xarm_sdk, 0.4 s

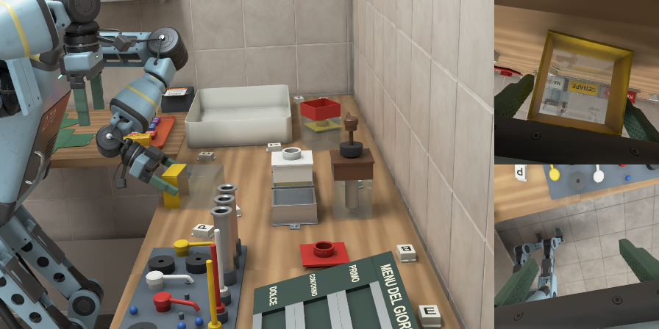R 311 -389 347, 0 0 -100, 0 -100 0, 110. L 418 -35 58, 84 -16 -52, 18 98 0, 110. Base. Camera 668 -1701 684, -4 94 -33, 100 2 -6
right.set_servo_cartesian([311.3, -389.2, 347.5, -180.0, -0.1, -0.1])
right.set_gripper_position(850)
left.set_servo_cartesian([417.6, -35.3, 57.8, 179.6, 58.9, 169.1])
left.set_gripper_position(849)
base.move(0.0, 0.0, 0.0)

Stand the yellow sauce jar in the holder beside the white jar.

left.set_servo_cartesian([417.5, -35.1, 51.3, 179.7, 58.9, 169.1])
